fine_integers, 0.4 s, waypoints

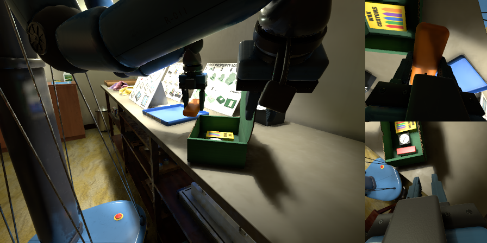R 583 -295 190, 12 60 -79, 98 -20 0, 24. L 479 67 111, 5 13 -99, -96 28 -1, 51. Base. Camera 457 -604 272, -3 95 -32, 100 3 0
58304,-29511,18985,-20406,-16690,-7033,2395,47902,6658,11083,-18098,24203,1049,5106,0,0,0

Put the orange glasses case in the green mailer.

58307,-29535,18970,-20395,-16680,-7038,2395,54631,-6391,10795,-19893,24317,104,4127,3,-10,0
